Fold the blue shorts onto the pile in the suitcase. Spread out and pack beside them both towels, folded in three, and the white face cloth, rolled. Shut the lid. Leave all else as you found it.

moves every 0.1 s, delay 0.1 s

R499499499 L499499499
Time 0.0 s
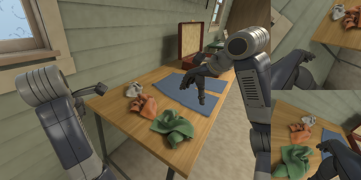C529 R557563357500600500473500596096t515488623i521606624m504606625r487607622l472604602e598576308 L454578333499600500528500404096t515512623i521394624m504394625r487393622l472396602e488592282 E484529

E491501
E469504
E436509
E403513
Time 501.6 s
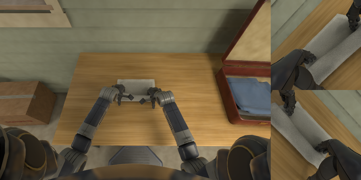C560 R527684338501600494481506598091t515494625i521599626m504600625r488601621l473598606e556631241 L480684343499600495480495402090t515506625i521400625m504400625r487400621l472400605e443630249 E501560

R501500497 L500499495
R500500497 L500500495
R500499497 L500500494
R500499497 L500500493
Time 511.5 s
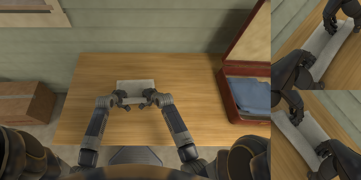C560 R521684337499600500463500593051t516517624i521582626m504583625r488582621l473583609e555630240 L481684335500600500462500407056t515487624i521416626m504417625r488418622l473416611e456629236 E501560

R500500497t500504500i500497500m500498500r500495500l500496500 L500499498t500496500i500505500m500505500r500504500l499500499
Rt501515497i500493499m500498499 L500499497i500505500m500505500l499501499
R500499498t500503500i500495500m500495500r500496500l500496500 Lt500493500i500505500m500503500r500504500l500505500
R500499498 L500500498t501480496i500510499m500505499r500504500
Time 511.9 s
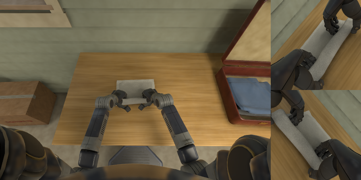C560 R520684337499600500463500593037t516525623i521575625m504578625r488576621l472578609e555630239 L481684334500600500462500407042t515480624i521424625m504423625r488423622l472421609e457629235 E501560

R500500497t499497501i500497500m500496500r500496500l500496500 L500500497t502470491i500515497m500508498r500505500l500505500
R500500497t500501500i500498500m500499500r500495500l500495500 Li500514497m500509498r500505500l500505500
R499499497t500511498i500494499m500498499r500495500l500495500 L500499498t501489497m500507499r500506500l500506500
Rt500502500i500497500m500497500l500498500 L500499498t500501502i500503500m500504500r500506500l500506500
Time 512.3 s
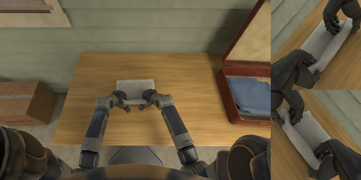C560 R520684336499600500463499593037t515522624i521573625m504575625r488572621l472574609e555630238 L481684334500600500462500407005t517455617i521437623m504432623r488429622l472427609e457629234 E501560

R499500497t500502500i500495500m500496500r500497500l500497500 L500499497t500503503i500502500m500502501r500506500l500506500
Rm500496501 Lt499504503i500502500r500505500l500505500
R500499497m500496500 L499500497t499505503i500500501r500504500l500504500
R500499498t500507499i500496499m500498500r500496500l500496500 Lt499506502i500499501r500503500
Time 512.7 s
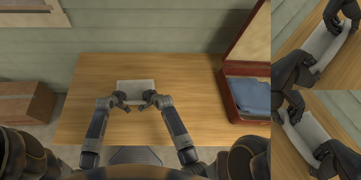C560 R520684335499600500463500593028t515526624i521567625m504569625r488568621l472570609e554630237 L481684333500600500462500407008t516459621i521438624m504434624r488437622l472435609e459629233 E501560

Rt501518495i500491497m500496498l500496500 Lm500501501l500502500
Rt502521493i500489497m500495498r500496500l500496500 Lt500504501r500502500l500502500
Rt501512497i500493499m500496499r500497500 Lt500503501i500499500
Rt500500501i500499501m500499501l500498500 Lt500503501
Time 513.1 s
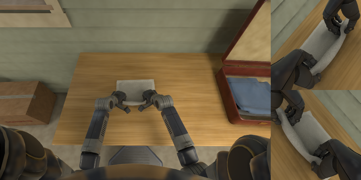C560 R520684335499600500463500593006t516541620i521560623m504565623r488564622l472566609e554630237 L481684333500600500462500407013t515464623i521437625m504435625r488439622l472437609e459629233 E501560

Rt499496502r500497500l500497500 Lt500503501i500499501
Rt499496502r500497500l500496500
Rt499496501r500497500
Rt500497501i500501500 Lr500501500l501501500
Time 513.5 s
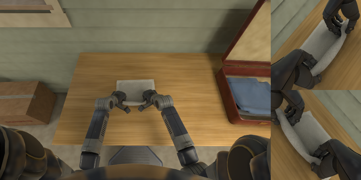C560 R520684335499600500463500593011t515536623i521560624m504565625r488560622l472561609e554630237 L481684333500600500462500407017t515467624i521436626m504435625r488440622l472438609e459629233 E501560

Rt500497501i500501501r500498500
Rt500497501
Ri500501501
Rl500499500
hold
Rt500499501
R500500499500500499500t500498501r500501500l500501500 Lt500501500r500499500l500499500
Rt500500501i500499500m500498501r500503500l501503500 Lt500500501i500503500m500503500r500498500l500498500
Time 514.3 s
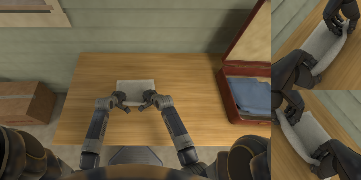C560 R520684335500600500463500593016t515532624i521562626m504565625r488558622l472560609e554630237 L481684333500600500462500407017t515468624i521436626m504435625r488441622l473439609e459629233 E501560

Rt500501500m500496501 L500499499499500501500t500494499i500504499m500501500r500501500l500501500
Rt500504499i500498499m500501500r500499500l500499500 Lt501485496i499508498m500504499
Rt501510497i500494498m500499499r500496500l500496500 L500499500500500500500t502480493i499510497m500505498r500503500l500503500
R500499499499500500500t501512497i500493499m500499499 Lt501489496i500507498m500504499
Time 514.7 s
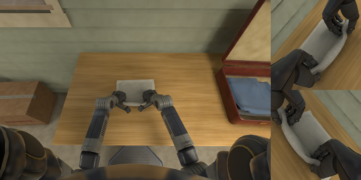C560 R520684335500600500463500593013t515534624i521560625m504563625r488560622l472562609e555630237 L481684332499600499462499407005t515460622i521441624m504438625r488441622l473439609e458629233 E501560

R500498500498500500500t500508498i500496499 L500499500499500500500t501495498i500505499m500501500r500502500l500502500
R500498501496500500500t500504499 L500498501497500500500t501498499i500503499
R499498501495500500500t500502499i499498499r500499500l500499500 L500498502495500500500t501500500
R499498502494500500500t500501500 L500498502494500499500t500501501i500501500m500499501r500501500l500501500
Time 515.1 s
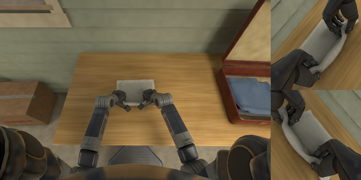C560 R520683335500600495463505593007t516539623i521558625m504562625r488557622l473558609e556631241 L481684333499600495462495408004t515460622i521441625m504440624r488443622l473441609e454630237 E501560

R500498502493500500500t500499500i500499500m500501500 L500498502493500499500t500502501
R500497502493500500500 L500497502492500500500t500502501
R500497503492500500500t500499500 L500497502492500500500i500501500r500501500l500501500
R500498503491500500500 L500497503492500500500t500501501e469497530
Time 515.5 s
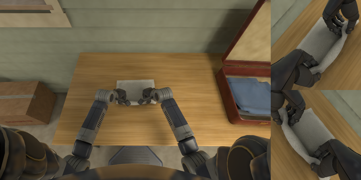C560 R520683336500599485463514592009t515537624i521558625m504563625r488556622l472558609e557631246 L481683334500599485462486409007t515462623i521441625m504439625r488444622l473442609e447631243 E501560

R500497503491500500500 L500497503491500500500t500501500
R500497503491500500500 L499498503490500500500m500501500r500501500
R500497504490500500500t500500501i499500500 L501497504490500499500l500501500
R500498504489500500500 L501497504489500500500
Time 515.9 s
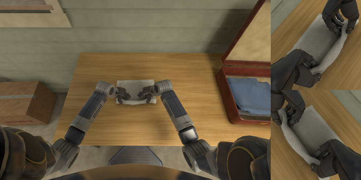C560 R520682337500596471463527589009t515536624i521558625m504563625r488556622l472558609e559630255 L481682335499596471462473411008t515463624i521441625m504439625r488445622l472443609e435629256 E501560

R500498503489500500500e507493528 L501497504489500500500
R500497503489500500500r500499500 L500497504489500500500
R501497504489500500500i501499500l500499500 L500497504489500499500
R500498503489500501500 L501497504490500499500
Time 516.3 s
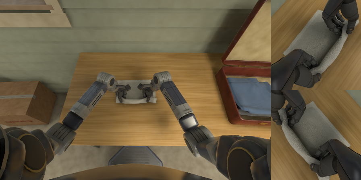C560 R520681338501589455463542583010t515536625i520558625m504563625r488556622l472558609e562627267 L481681336499589455462458417008t515463624i521441625m504440625r488445622l472444609e430625270 E501560

R500498503490500501500 L501497503490500500500
R500498503490500500500 L500498503489500500500
R500498503490500500500 L500498503490500500500
R500498503490500500500 L500498504490500500500
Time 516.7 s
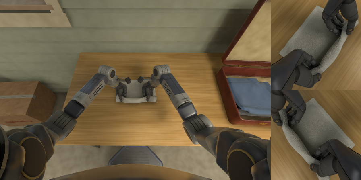C560 R520680339500581441463554575010t515536625i521558625m504563625r488555622l472557609e562623277 L481680337499581441462445425008t515463624i521441625m504440625r488445622l472444609e430620281 E501560

R500498503490500500500 L500499503491500500500
R500498503491500500500 L500498502491500500500
R500498502492500500500 L500498502492500500500
R500498502493500500500 L501498502493500500500
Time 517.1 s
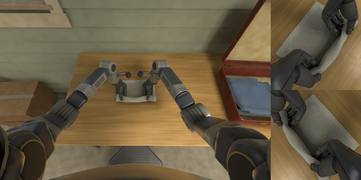C560 R520679340500571430463565566010t515536625i521558625m504563625r488555622l472557609e560617287 L481679338499572430462435434008t515463624i521441625m504440625r488445622l472444609e433615289 E501560

R500499501494500500500 L501499502493500500500
R500499501494500500500 L500499501494500500500
R500499501495500500500 L500498501495500500500
R500498500496500500500 L500499501496499500500
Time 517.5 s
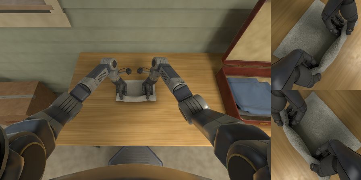C560 R520679341500564423463571559010t515536625i521558625m504563625r488555622l472557609e557612293 L481679339499564423462429441008t515463624i521441625m504440625r488445622l472444609e436611295 E501560

R500499499497500500500 L500499500497499500500
L500499499499500500500
hold
L500499498
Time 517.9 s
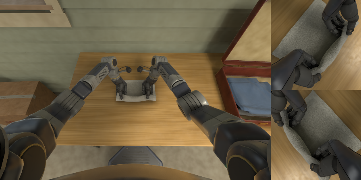C560 R520679341500561421463573557010t515536625i521558625m504563625r488555622l472557609e555610296 L481679340499561421463427443008t515463624i521441625m504440625r488445622l472444609e438610298 E501560

hold
hold
R500500498502500500500 L500500498502500500500
R501500497503500500500 L500501497503500500500
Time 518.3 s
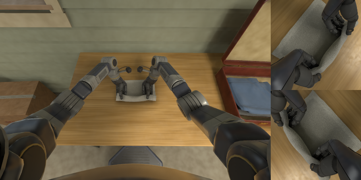C560 R520679341500562422463573558010t515536625i521558625m504563625r488555622l472557609e556611295 L481679339499562422463427442008t515463624i521441625m504440625r488445622l472444609e437610297 E501560

R501501495505500500500 L500501496505500500500
R500501495506500500500 L500501495506500500500
R500502495506500500500 L500502495506500500500
R501502495506500500500 L499502495506500500500
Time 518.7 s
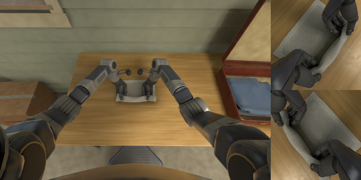C560 R520680340500568426463568563010t515536625i521558625m504563625r488555622l472557609e558614291 L481680338499568426463431438008t515463624i521441625m504440625r488445622l472444609e435613293 E501560

R500501495505500500500r500499500 L499501496505500500500t500500501
R500500496504500500500 L500501496504500500500
R500500498503500500500 L500501497503500500500
Lr500501500
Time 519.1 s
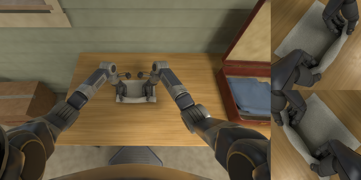C560 R520681339500573431463564567010t515536625i521558625m504563625r488555622l472557609e560618286 L481681337500573431462436433008t515464625i521441625m504440625r488445622l472444609e433616289 E501560

Li500501500l500501500
Lm500501500
hold
Rt500500499i500501500r500502500l500502500 L500498499i500499500m500499500r500498500l500498500
R500498498501500500500t500498499i500503500r500505500l500505500 L500498499501500500500t500502500m500499500r500495500l500495500
R500498499502500500500t500494500i500505500m500501501r500508500l500507500 L500498499502500500500t500506500i500495500m500496500r500492500l500492500e497498501
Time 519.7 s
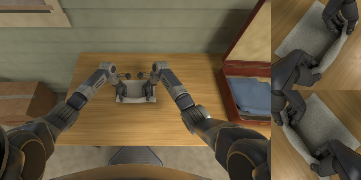C560 R520681339500573432463563568010t515536624i521559625m504563625r488556622l472558609e560618285 L481681337500573432462437432008t515464625i521441625m504440625r488445622l472444609e433616288 E501560

R501498499502500500500t500495500r500507500l500507500 L501498498502500500500t500504500i500498500m500499500
Rt500495500i500504500m500502500r500507500l500506500 L500498499502500500500t500506500i500495500m500496500r500493500l500492500
R500499499501500500500l500504500 L500499499r500495500
R500498500502500500500 L500498500502500500500m500497500
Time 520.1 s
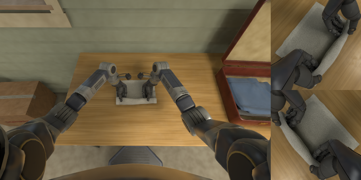C560 R520680339500575433463562569020t515530624i521564625m504564625r488565622l472566609e560619284 L481680337500575434462439431018t514470625i521437625m504437625r488436622l472434609e431617287 E501560

R500498500503500500500t500499500i500501500m500501500l500501500 L500498501503500500500r500498500
R500499501503500500500 L500499501503500500500i500499500m500499500
R500499502503500500500t500499500i500501500l500501500 L500499502503500500500t501501500l500499500
R500499503503500500500 L500499503503500500500
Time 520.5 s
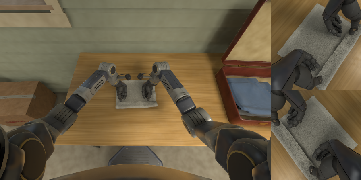C560 R520680340500577436463559572022t515528624i521565625m504566625r488566622l472568609e561620283 L481680338500577437462441428022t515472625i521434625m504434625r488434622l472432609e431617286 E501560

R500499504503500500500m500501500r500501500 L500499504503500500500t500501500m500499500
R500499504503500500500 L500499504503500500500
R500499504503500500500t500499500i500501500l500501500 L500498504503500500500i500499500r500499500
R500498505505500500500 L500497505504500500500
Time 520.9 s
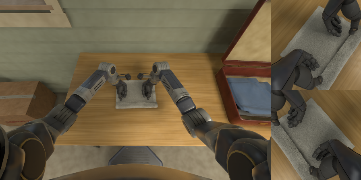C560 R520680342500580440463556574023t515528624i521566625m504566625r488567622l472569609e561620282 L481680340500580440462444426024t515472625i521434625m504434625r488434622l472431609e431617286 E501560

R500496505506500500500m500501500 L500496505506500500500t500501500l500499500
R501495505507500500500 L500496506507500500500
R501495507507500500500t500499500r500501500 L500495506507500500500m500499500
R500495508507500500500 L500494507507500500500
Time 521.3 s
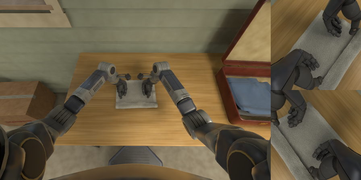C560 R520679345500584447463550578025t515527624i522567625m504567625r488567622l472569609e561621281 L481679343500584446462450422025t515473625i521433625m504433625r488433622l472431609e430618284 E501560

R500495509507500500500i499501500l500501500 L500495508507500500500t500501500i500499500r500499500
R500495509508501500500 L500496510508499501500
R501496509509502499500t500499500i500501500m500501500 L500496510509498501500l500499500
R503496510510503499500 L499496510510497501500
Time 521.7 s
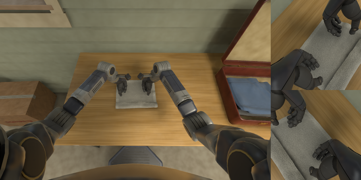C560 R520677350500590456464541584026t515526624i521567625m504567625r488568622l472570609e562622279 L481677348500590456463459417026t515474625i521432625m504432625r488432622l472430609e430618283 E501560

R504496512510503499500i500501500r500501500l500501500 L498496510510497501500t500501500i500499500m500499500r500499500
R505496512510503499500 L498496512510497501500
R505496513510503499500t500499500m500501500 L499497513510497501500m500499500l500499500
R505498513510503499500 L499498512510497501500
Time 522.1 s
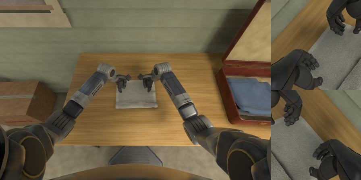C560 R522676356500595470468528590028t515526624i521568625m504568625r488569622l472571609e562623276 L481676354500595470467472410028t515475625i521432625m504432625r488431622l472430609e429620280 E501560

R504499512509503499500 L498498512510497501500
R504499512508503499500 L498499512508497501500
R504500513507502500500 L499500512506497501500
R504502512506502500500 L499501512506497501500e499498504
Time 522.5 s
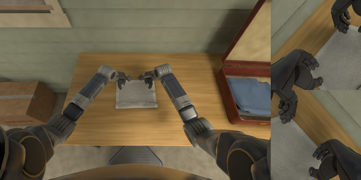C560 R524676363500599484473515595029t515525624i521569625m504569625r488569622l472571609e562624275 L480676361500599484472485405028t515475625i521431625m504431625r488431622l472429609e430621279 E501560

R504502512506502500500r500501500l500501500 L499502512506496500500t500501500
R504503512506502500500 L498503512506496500500
R504504513506502499500 L499504512506497501500
R503505512506502499500 L499505512506497501500
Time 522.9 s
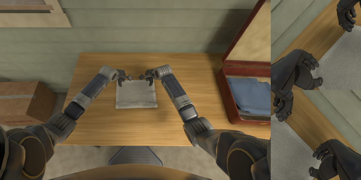C560 R525677368500600492475508597029t515525624i521569625m504569625r488570622l472572609e562624275 L480677366500600492477492403029t515475625i521431625m504431625r488431622l472429609e430621279 E501560

R503505511506502500500 L499505511506497500500
R502504507 L499503507
L499501501502499500500
R500499499501500500500 L500499499501500500500
